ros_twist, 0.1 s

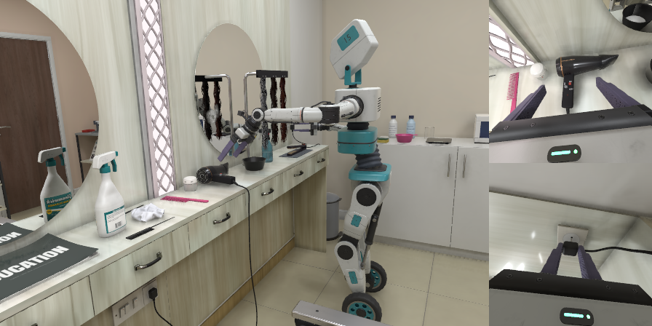R 580 -597 1020, 94 35 1, 1 0 -100, 39. L 554 556 1017, 66 -1 -75, -7 -100 -5, 128. Base. Camera -230 2031 1332, 42 -88 -21, -91 -42 -5

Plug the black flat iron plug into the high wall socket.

right_twist: {linear: {x: 0.029, y: -0.003, z: -0.002}, angular: {x: 0.00, y: 0.00, z: 0.00}}
right_gripper: {position: 0.029}
left_twist: {linear: {x: 0.000, y: 0.000, z: 0.000}, angular: {x: 0.00, y: 0.00, z: 0.00}}
left_gripper: {position: 0.128}
cmd_vel: {linear: {x: 0.000, y: 0.000}, angular: {z: 0.00}}
